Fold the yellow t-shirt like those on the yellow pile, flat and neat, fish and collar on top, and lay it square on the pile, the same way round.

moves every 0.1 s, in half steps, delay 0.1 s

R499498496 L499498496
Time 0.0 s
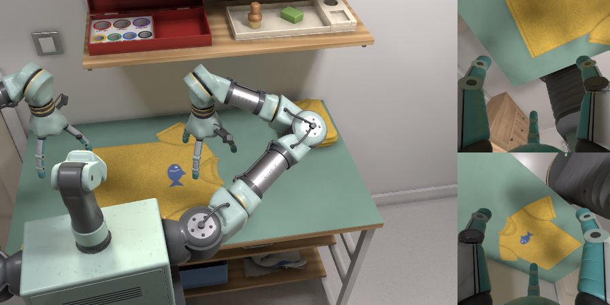C545 R482730480500600500403500475142t500418647i571541647m429541647e545697466 L381728479500600500597500525142t500582647i571459647m429459647e324681440

R507498503500502500500
R520500511500508500500
R538502522500514500500
R552504527500518500500
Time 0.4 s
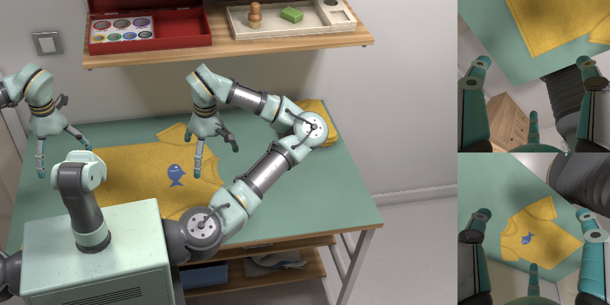C545 R484730482500600500403500477142t500418647i571541647m429541647e546697465 L381728479500600500597500526142t500582647i571459647m429459647e324681440

R563506535502522500500
R573506542502526500500
R581508546502530500500 L498498498
R588508549500532498500
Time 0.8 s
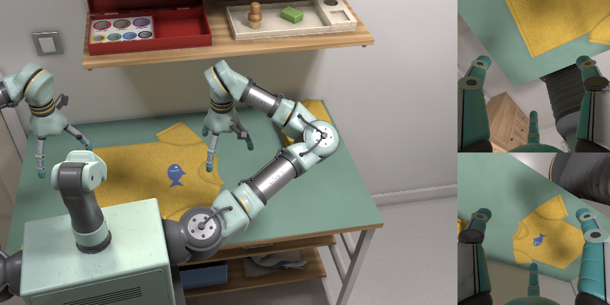C545 R496731488499600500400499491142t500418647i571541647m429541647e552699459 L381728479500600500597500525142t500582647i571459647m429459647e324681440

R591508553500532498500
R593510554500532498500
R593510554502534500500
R593510552502534500500
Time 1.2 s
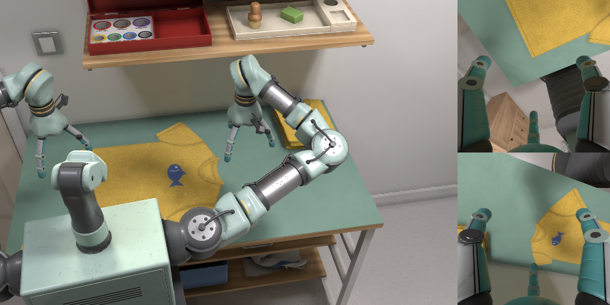C545 R510733497500600499400500508142t500418647i571541647m429541647e557701453 L381728479500600500597500525142t500582647i571459647m429459647e324681440

R590508551502532498500
R586508550502530498500
R579506547502528498500
R573506542502526498500
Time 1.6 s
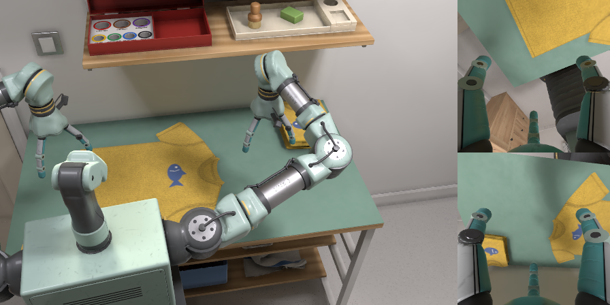C545 R527736507500600500404500529142t500418647i571541647m429541647e559702450 L381728479500600500597500526142t500582647i571459647m429459647e324681440

R561504536502522498500
R550502528502518500500
R534500518502512500500
R518498507
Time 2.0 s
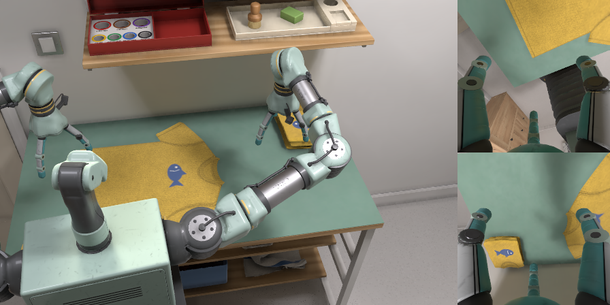C545 R538737514500600500409500541142t500418647i571541647m429541647e559703451 L381728479500600500597500525142t500582647i571459647m429459647e324681440

hold
hold
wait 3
R497494496
R497494494
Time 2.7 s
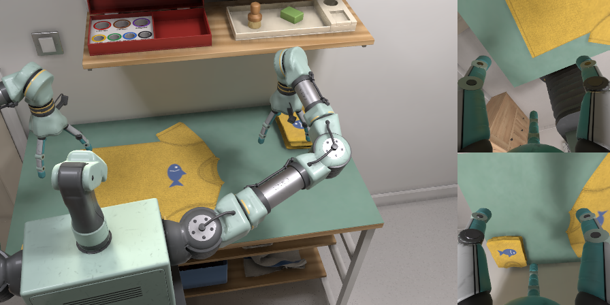C545 R540737514500600500410500543142t500418647i571541647m429541647e559703451 L381728479500600500597500526142t500582647i571459647m429459647e324681440

hold
hold
hold
R487498496500498500500t500502500i498499500m502499500 L500506500500494500500t500497500i498501500m502501500
R473502495500494500500t500511500i491495500m509495500 L500514502500488500500t500489500i490506500m510506500
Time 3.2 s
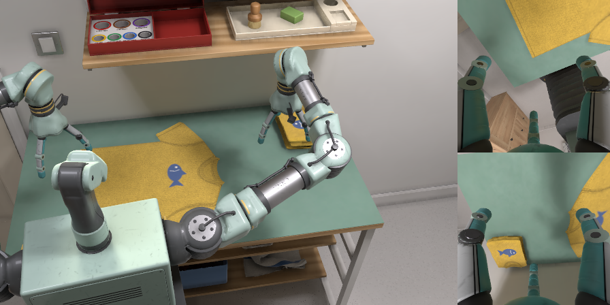C545 R540737514500600500410500543142t500418647i571541647m429541647e559702451 L381728479500600500597500526142t500582647i571459647m429459647e324681440

R458506491500490500500t500512500i490494500m510494500 L501524506500482500500t500488500i490506500m510506500
R450510491500488500500t500510499i491495499m509495499 L501528508500480500500t500490500i491505500m509505500
R443514490500486500500t500507499i491495499m509495499 L504534509500476500500t500493500i491505500m509505500
R439516489500486500500t500505500i490494500m510494500 L504538511502474500500t500495500i490506500m510506500
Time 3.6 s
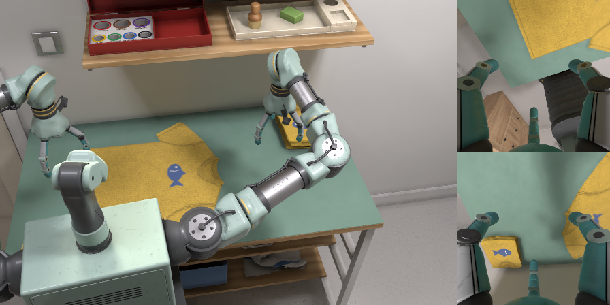C545 R534738513500600500408500538123t500431647i560535647m440535647e559703452 L382732480500600500594500534123t500569647i560465647m440465647e324684441

R435520487500484500500t500505500i489494500m511494500 L504544513502472500500t500495500i491505500m509505500
R431524488500482500500t500506500i489494500m511494500 L504546513502470500500t500494500i490505500m510505500
R427530487500482500500t500508500i490494500m510494500 L504550513500468500500t500493500i490506500m510506500
R425532487500482500500t500508500i490494500m510494500 L504552513500468500500t500492500i490506500m510506500
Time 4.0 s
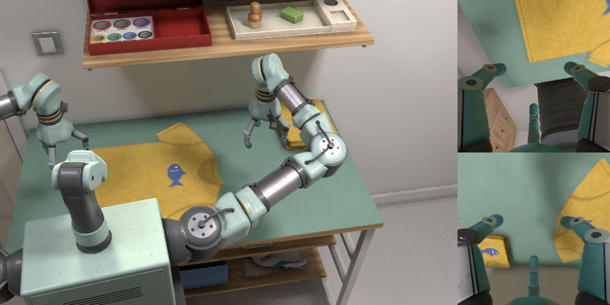C545 R523742512500600500404500530099t500438646i548528647m452528647e557705454 L382739483500600500587500549101t500562647i549472647m451472647e324689444

R427536487500482500500t500509500i490494500m510494500 L504556513500468500500t500492500i490506500m510506500
R427540489500480500500t500509500i490494500m510494500 L504558513500468500500t500492500i490506500m510506500
R429544488500480502500t500509500i496497500m504497500 L504560513502468500500t500492500i491505500m509505500
R431548488500480502500t500512500i496497500m504497500 L504562511502468500500t500491500i495503500m505503500
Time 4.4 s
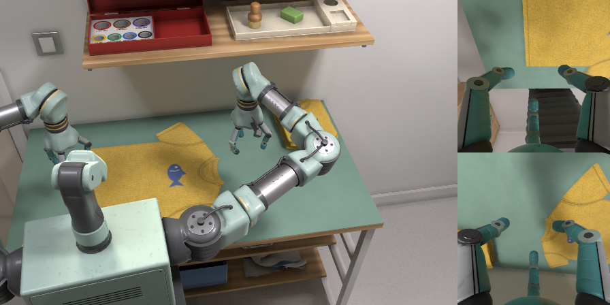C545 R511749510501600500402501519073t500449646i536521647m464521647e554707458 L383749486500600500576500565075t500552647i537479647m463479647e325696447

R433550488500482502500t500512500i497498500m503498500e477520529 L504564511502470500500t500488500i497502500m503502500
R437552489500482500500t500502500i495497499m505497499e473518531 L504564509500472500500t500495499i498501499m502501499
R441554490500484500500t500509498i484491495m516491495 L504564509500474500500t500494498i490506497m510506497
R446554491500484500500t500503499i497499499m503499499 L503562508500474500500t500496500i499500500m501500500
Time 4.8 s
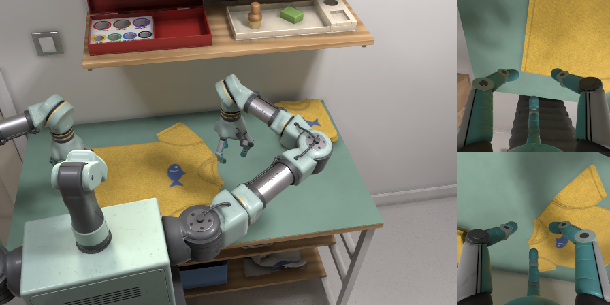C545 R499758509500600500400500507058t500461647i531518646m469518646e551711463 L384760488500600500563500578059t500540647i531482647m469482647e326705449

R450556491500484502500t500512498i490495497m510495497 L501562506500476500500t500494499i494503498m506503498
R454554492500484502500t500499501i508505502m492505502 L501560504502478500500t500487498i488507496m512507496
R458556491500486500500i507504502m493504502e485520517 L500560502502482500500t500499501i504498501m496498501e505554503
R462556493500488500500e477526520 L500558502502484500500
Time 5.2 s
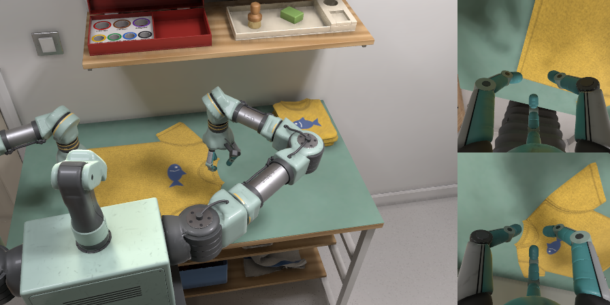C545 R490768508500600500400500498040t500469645i523513644m477513644e547715467 L385771490500600500551500586041t500532645i523486644m477486644e327713450

R466558494500490500500e479532518 L500556502500486500500
R471558495500490500500 L500552502500486500500
R477556496500490500500 L502548502500488500500t500501500
R479556496500492500500 L502544502502488500500
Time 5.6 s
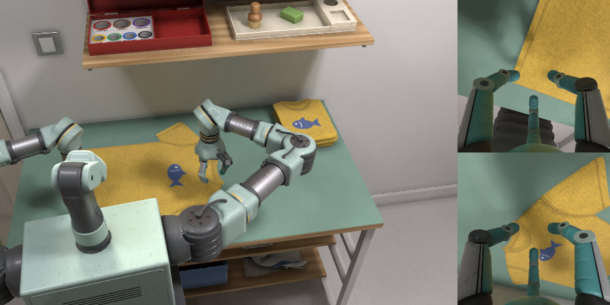C545 R484778507500600500400500491055t500464646i530518646m470518646e544720470 L385782491500600500543500590054t500535647i530482647m470482647e328721451

R483552495500494500500 L500540500502490500500
R485548495502494500500 L498536498500492500500
R487540496 L500532498500494500500
R491532496500496500500 L500524498
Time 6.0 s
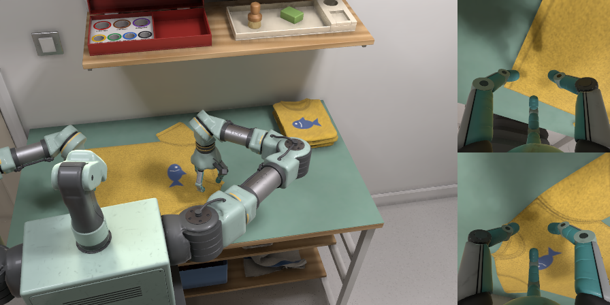C545 R481788507500600499401500486055t500464646i530518646m470518646e541725471 L385789491500600500537500593055t500535647i531482647m469482647e328727450

R493520497 L500514498
hold
R498500498
hold
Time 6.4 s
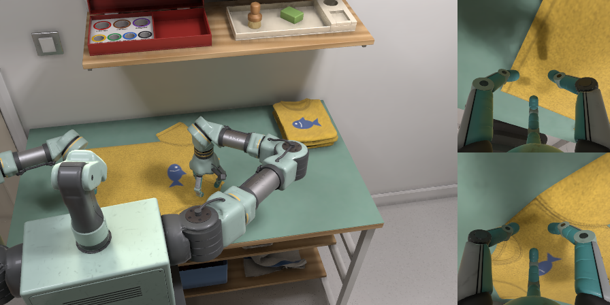C545 R480793506500600499401500485055t500464646i530518646m470518646e541728472 L386793491500600500535500594055t500535647i531482647m469482647e329729450

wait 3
L497496496
hold
hold
L499496496
hold
hold
R500502498 L497504496
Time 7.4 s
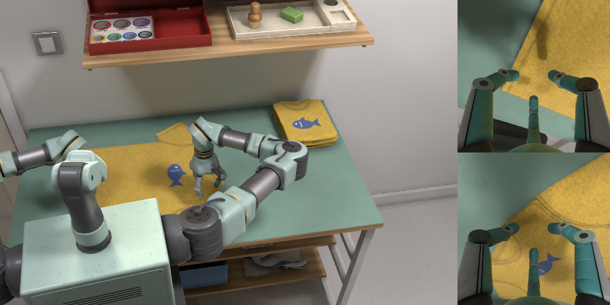C545 R480793507500600499401500485055t500464646i530518646m470518646e540728472 L385793491500600500535500594055t500535647i531482647m469482647e328729450

R500508498502498502500 L497510496500498498500
R499516496 L495520497
R499520496 L495522497
R499520496 L495522497
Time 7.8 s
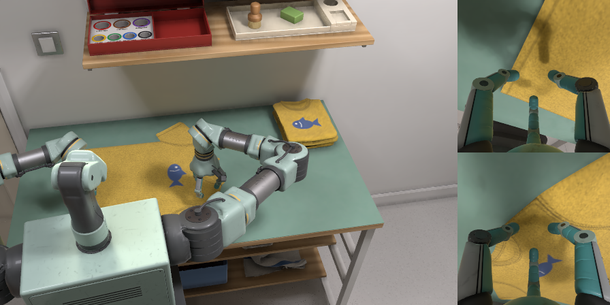C545 R480795507500600500401500484055t500464646i530518646m470518646e541729471 L385795491500600500535500594055t500535647i531482647m469482647e328730450

R500518498 L495518497
L498510498
L498504498
hold
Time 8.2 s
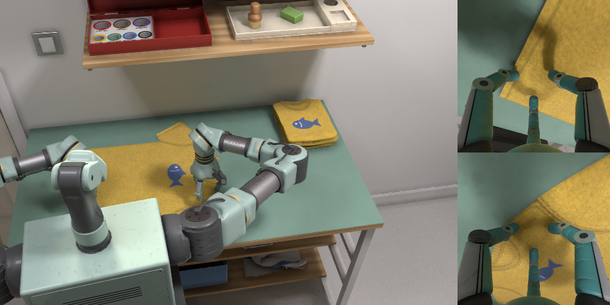C545 R480798507499600500401500484055t500464646i530518646m470518646e541731471 L385798491500600500534500594055t500535647i531482647m469482647e328732449

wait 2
R499498496 L500498498
R499500496 L500502498
R500504498 L500504498
R498504498 L500506498
R498504498 L500506498
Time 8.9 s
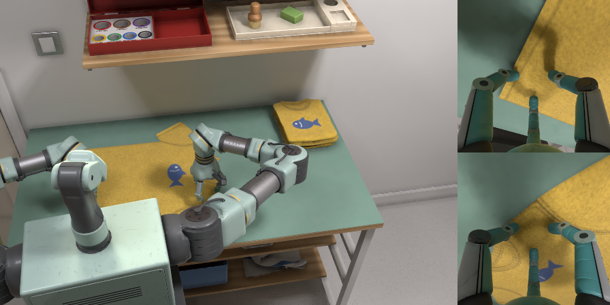C545 R480799506499600500401500484055t500464646i530518646m470518646e541731471 L385799491500600500534500594055t500535647i531482647m469482647e328733449

R498504498 L500506498
R500504498 L499506496
R500504498 L499504496
R500504498 L499506496
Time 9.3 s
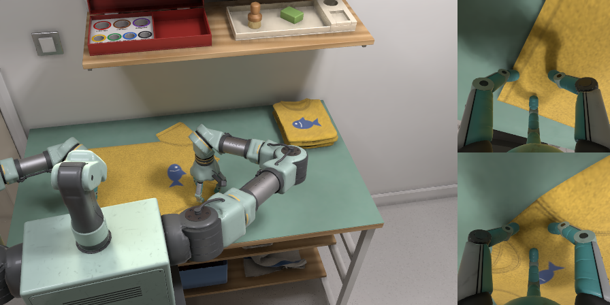C545 R480800507499600500401500484055t500464646i530518646m470518646e541732471 L385800491500600500534500594055t500535647i531482647m469482647e328734449

R498506498
R498506498
R500506498
R500506498 Li499500500
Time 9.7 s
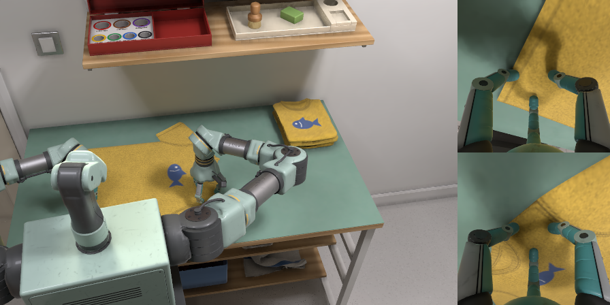C545 R480801507499600500401499484055t500464646i530517646m470517646e540732471 L385800491500600500534500594055t500535647i531482646m469482646e328734449

Rt500501500i501501501m499501501
Lt500500499
hold
Rt500501501
Ri501501502 Li499500501
Rt500505500i497499501m503498501 Lt500496500i496502500m504502500
R500504498t500506500i496498501
Rt500506500i496498500m504497500 Lm504502500
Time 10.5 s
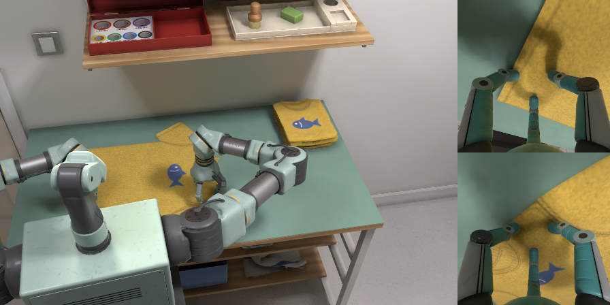C545 R480801507499600500401499484053t500466647i530517647m470517647e540732471 L385800491500600500535500594053t500534646i531483646m470483646e329734449

R500504498t500506500i495498500m505497500 Lt500496500i496502500m504502500
Rt500506500i494498500m506497500 L498502498i496502500m504502500
Rt500506500 Lt500496500i496502500m504502500
Rt500506499i494497499m506497499 L498504498t500496501i500499500m505502500
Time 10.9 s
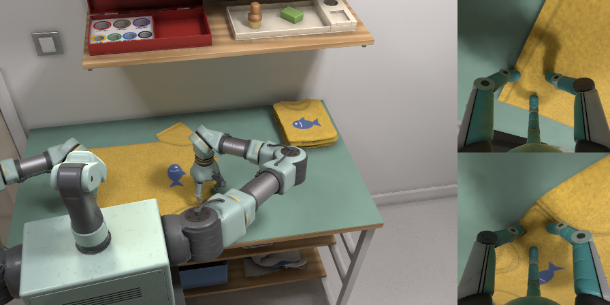C545 R480800507499600500401499484044t500474647i528516647m473515647e540732471 L385800491500600500535500594047t500530646i529484646m472484647e329734449

R501504496t500506499m507497499 Lm505502500
R501502496t500506499i495497499m506497499 Lt500496500m505503500
Rt500505500i496498500m506497499 Lt500494500m505503500
R501504496t500504500i496498500 Lt500494500m505503500
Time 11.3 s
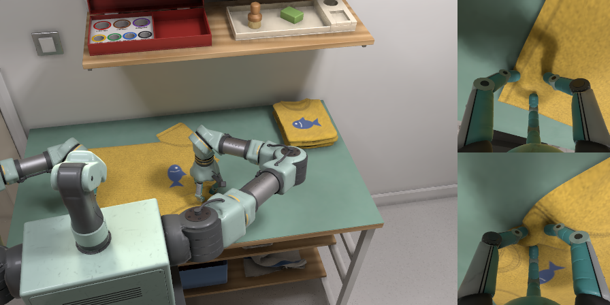C545 R480801507499600501401499484033t500481646i524514646m477514647e540732471 L385800491501600500535500594044t500526647i529483646m474485647e329734449

Rt500504500i496498500m505497499 L498504498t500494499m501501499
Rt500504500i496497500m505497500 Lt500494499
Rt500504500i496497500 Lt500494499
Rt500504500i500499500m504498500 Lt500495500
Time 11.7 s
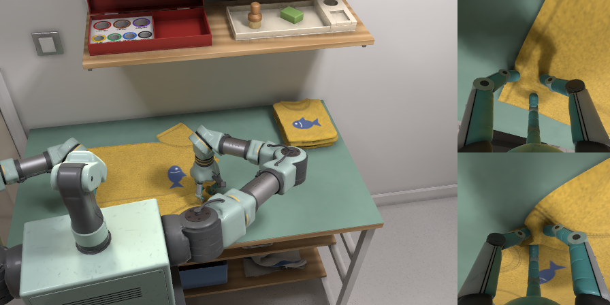C545 R480801506499600500401499484026t500485646i522513647m481511647e540732471 L385800491501600500535500594039t500519646i530483646m475485647e329734449

Rt500505500m505497500 Lt500495500
Rt500505500m505497499 Lt500495500m499500500
R502502498t500505500m506496499 Lt500494499i501500500
Rt500505500m501499499 Lt500494497i493505498m508505498
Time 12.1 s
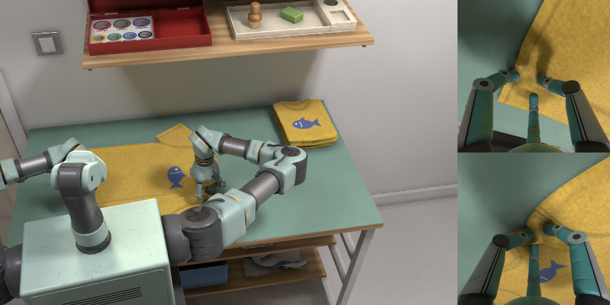C545 R480801507499600500401499484021t500491647i523513647m483510647e540732471 L385800491501600501535499594037t500515647i529482646m475485646e329734449

R502504498t500505500 Lt500485492i480513492m521512491
R502504498t500505500 Lt500478486i470518485m530517483
Rt500506500 L497502496t500480487i474515485m526515483
Rt500507496i491494496m508494496 Lt500485491i485509491m519512487
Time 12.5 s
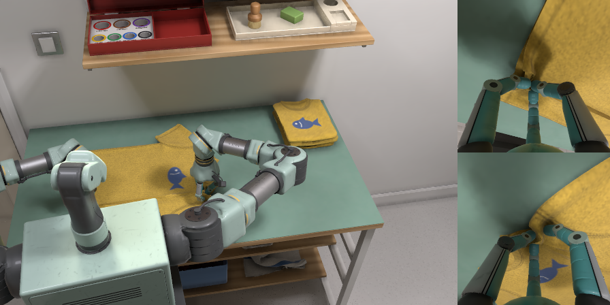C545 R480801507499600500401499484017t500496647i523514647m484510646e540732471 L385801491500600500535500594003t500503641i512493639m489493641e329734449

Rt500515489i479487489m521487488 L498502498i485509492m519512488
R499502496t500522483i470482481m530482479 L498502498t500485491
R499500496t500522483i475485483m529482478 Lt500484490i484510490m520512486
Rt500522484i478487485 L499502496t500483489i483510489m521513485
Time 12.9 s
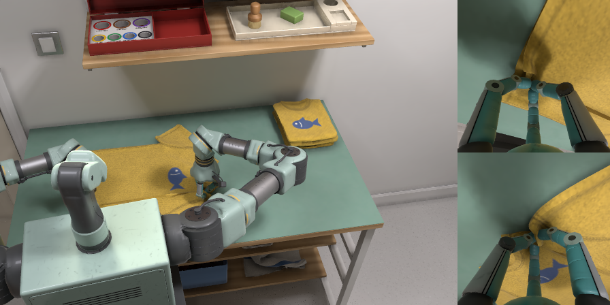C545 R480801507499600500401499484005t500499645i513508642m487509645e540732471 L385801491501600500535500594003t500502642i511493641m490493642e328734449

R499502496m528482479
R499504496 L499504496t500482489
hold
Lt500482488
Li482511488m522514484
hold
Lt500482488
hold
hold
Lt500481487i482512487
L499504496
Lm522515483
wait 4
L499502496
hold
L499504496
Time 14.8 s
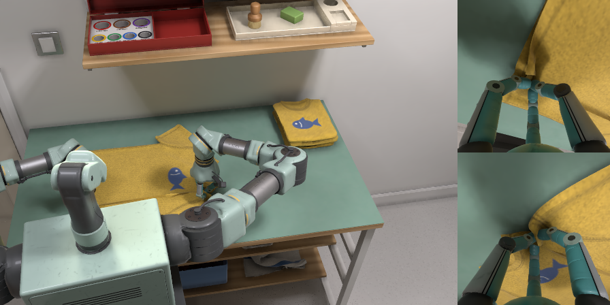C545 R480801507499600501401499484005t500499645i513508643m487509645e540732471 L385801491501600500534499594001t500501643i511493641m491493642e329734449

Li481513487m519512485
Lt500482487
L497504496m520513485
Lt500481487
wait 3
R499504496 L497504496m521514484
hold
hold
L497502496t500480486
R499498496500500498500 L497498496
R500492498 L497492496500500502500
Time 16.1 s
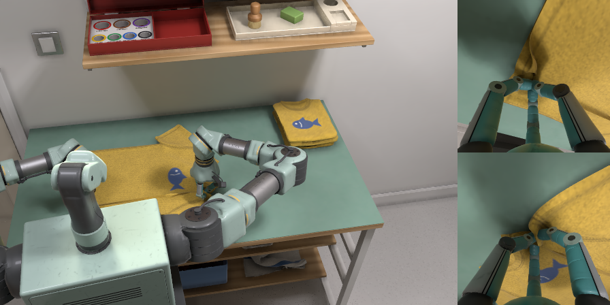C545 R480801507499600501401499484005t500499645i513508643m487509645e540732471 L385801491501600500535499594000t500500644i508494641m493494642e329734449

R500484498 L498484498
R500476498502500500500 L498474500502500502500
R500468500 L498468500504500501500
R500464502504500501500 L498464502
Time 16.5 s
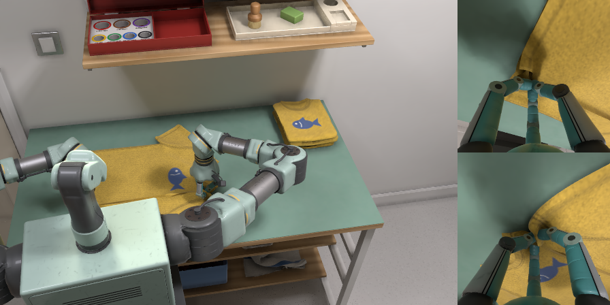C545 R480799507500600501401500484005t500499645i513508643m487509645e540731471 L384799491500600500535500594000t500500644i507494640m493494642e328733449

R499464504506500501500 L497464505506500501500
R499466506506500501500 L497466507506500501500
R497468509508500501500 L497468509506500501500
R497470509506500501500 L497470509506500501500
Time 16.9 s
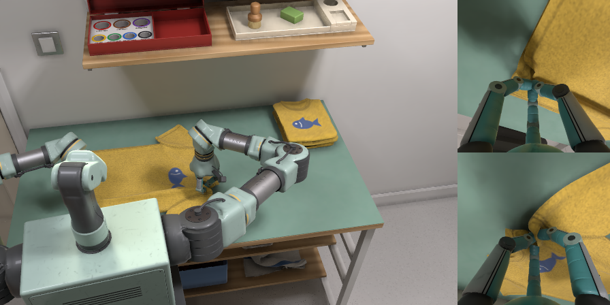C545 R480794508499600504401500484005t500499645i513508643m487509645e541729471 L384794492499600504535497594000t500500644i507494640m493494642e328729449

R497474507506500501500 L497474507506500501500
R497478507506500501500 L497480505506500501500
hold
R498492500
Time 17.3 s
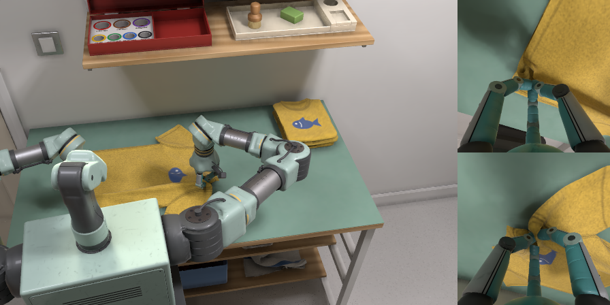C545 R480790510499600508401500484005t500499645i513508643m487509645e542727471 L384789494499600507535494594000t500500644i507494640m493494642e327726450

hold
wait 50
R499502496 L499502496
R501508494498500498500 L499508494498500500500
R501514492496500499500 L499516492496500499500
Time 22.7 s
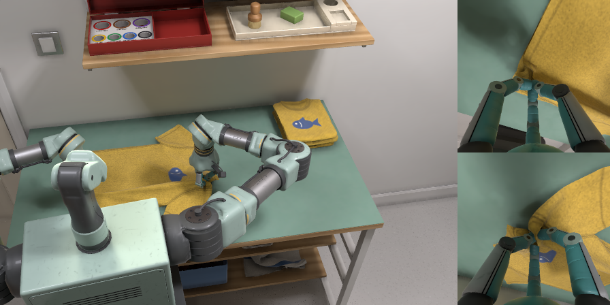C545 R480789510499600508401500484005t500499645i513508643m487509645e542727471 L384789494498600508535493594000t500500644i507494640m493494642e327726450

R500520490494500499500 L498522490494500499500
R500524490494500499500 L498526490494500499500
R500526488494500499500 L500528488494500499500
R500524488493500497500 L500526488494502499500
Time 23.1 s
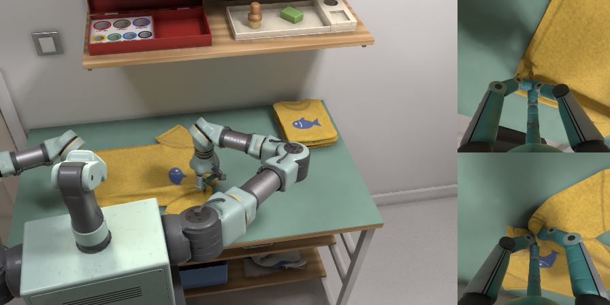C545 R480793509499600505401500484005t500499645i513508643m487509645e541729471 L384793493499600505535496594000t500500644i507494640m493494642e327728450

R500524488494502499500 L500524488494502499500
R500520490494502499500 L498522490494500499500
R501516492 L499518492496500499500
R499508494498500498500
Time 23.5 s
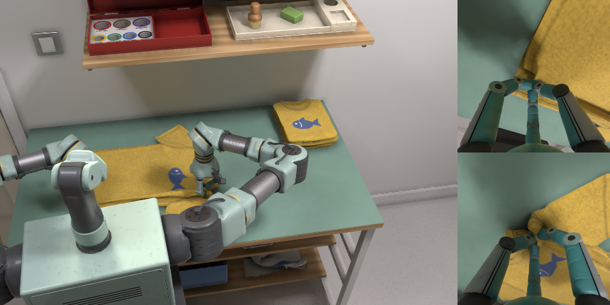C545 R480798507500600501401500485005t500499645i513508643m487509645e541731471 L384797491499600501535499594000t500500644i507494640m493494642e328731449

L499502496
hold
hold
Lt500480486
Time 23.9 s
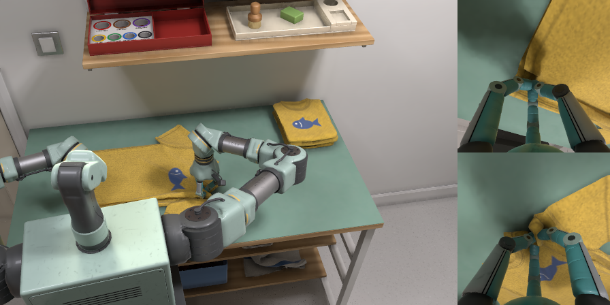C545 R480799507500600500401500485005t500499645i513508643m487509645e540731471 L384799491500600500535500594000t500500644i507494640m493494642e328732449

Lt500492493i492506495m512509492
Lt500515501i508497503m493498501
Lt500528503i520489506m480490504
L498492498500502498500t500530503i521488506m479488505
L498486498500506498500t500520501
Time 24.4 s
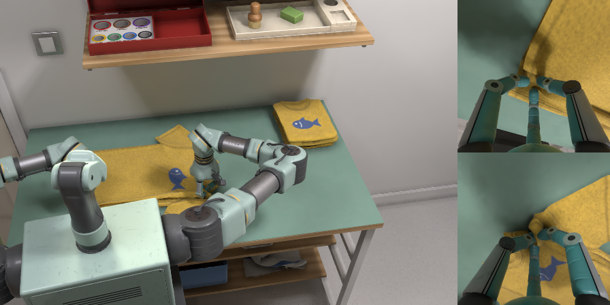C545 R480799507500600500401500485005t500499645i513508643m487509645e540731471 L384799491500600500535500594026t500520646i519489645m482490645e328732449

L498482498500508500500i507496501
L499480496500510500500m497498500
L499482496500512500500
L497484496500514500500
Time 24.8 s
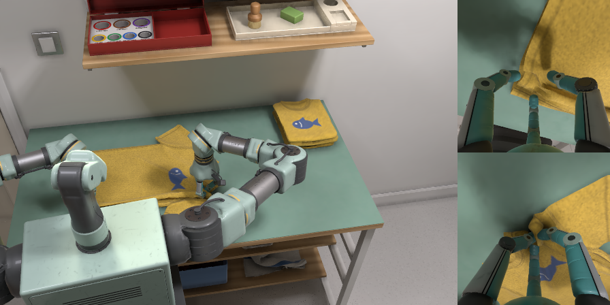C545 R480799507500600500401500484005t500499645i513508643m487509645e540731471 L384796491500600500540500592051t500534646i529483647m471483647e328730449

L495486497500514500500
L495488497500514500500
L495490497500516500500
L495492497500518500500
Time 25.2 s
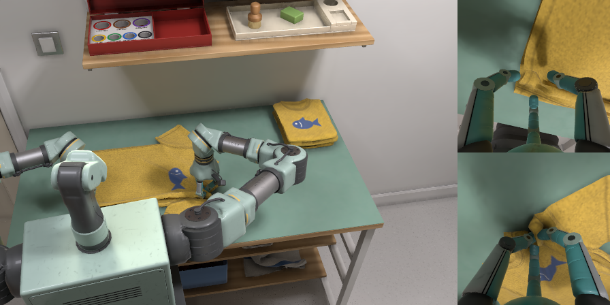C545 R480799507500600500401500485005t500499645i513508643m487509645e540731471 L383794491500600500547500588052t500534646i530483647m471483647e327728449

L495492497502518500500
L495492497502520500500
L495492497500520500500
L495494497500522500500
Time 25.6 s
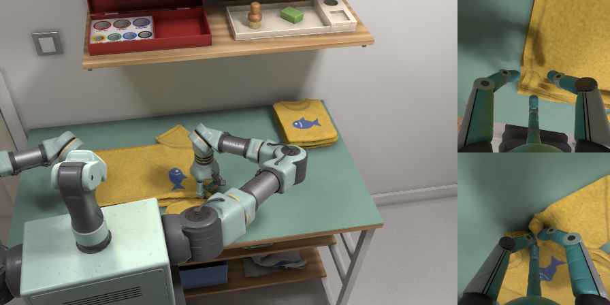C545 R480799507500600500401500485005t500499645i513508643m487509645e540731471 L383794491500600500556500583052t500534646i530483647m471483647e327727449

L495494497500524500500
L493494497500526500500
L493494497500528500500
L493494497500528500500
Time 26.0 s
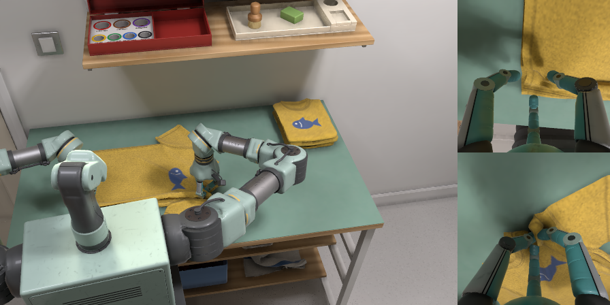C545 R480799507500600500401500485005t500499645i513508643m487509645e540731471 L382793491500600500568500573052t500534646i530483647m471483647e326725449

L493494497500530498500
L493494497500530498500
L491496497500532500500
L491496496500532500500
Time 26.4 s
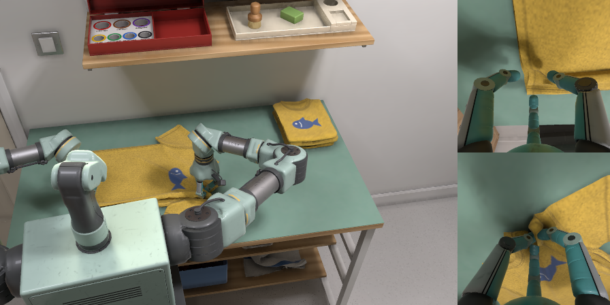C545 R480799507500600500401500485005t500499645i513508643m487509645e540731471 L381792491500600500580500560052t500534646i530483647m471483647e325723449

L493496495500534500500
L493496495500536500500
L491496497502538500500
L489496498500538500500
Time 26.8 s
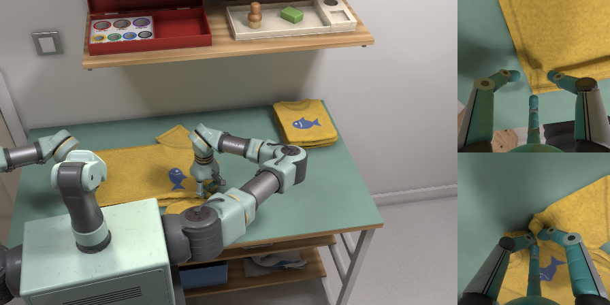C545 R480799507500600500401500485005t500499645i513508643m487509645e540731471 L380792490500600500591500542052t500534646i530483647m471483647e325721449

L489496496500538500500
L491498496500538500500
L493498497500528500500
hold
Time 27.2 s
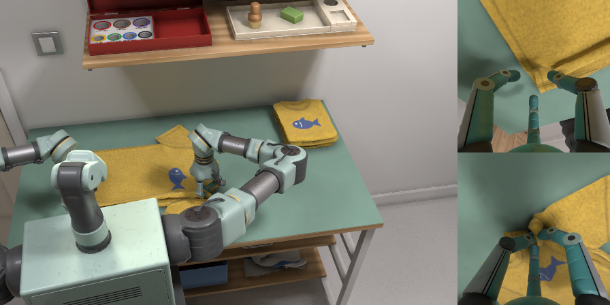C545 R480799507500600500401500485005t500499645i513508643m487509645e540731471 L379792490500600500598500520052t500534646i530483647m471483647e324719448

hold
hold
L495502497501500496500
L491508496503500493500
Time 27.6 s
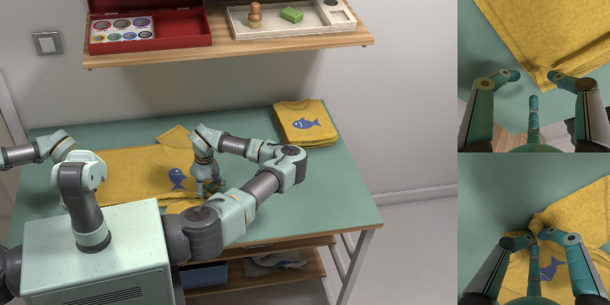C545 R480799507500600500401500485005t500499645i513508643m487509645e540731471 L378792490500600500599500516052t500534646i530483647m471483647e324719448

L487514494504500489500
L485518495504500487500
L487522494502500487500
L489524494502500489500
